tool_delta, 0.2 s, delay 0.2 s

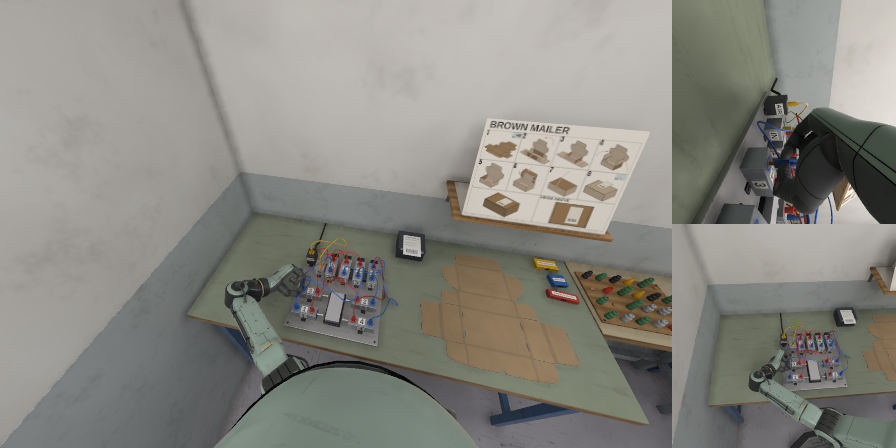R -123 842 479, 76 65 -5, 24 -20 95, 0, tips 20 41 129, 25 66 132, 8 54 76, -13 52 67. Base. Head 7 46. Camera 915, 0 72 70, 100 0 0

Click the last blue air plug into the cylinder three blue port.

R503500498500500500501t505524486i504479485m500500501r500499502 B500500500
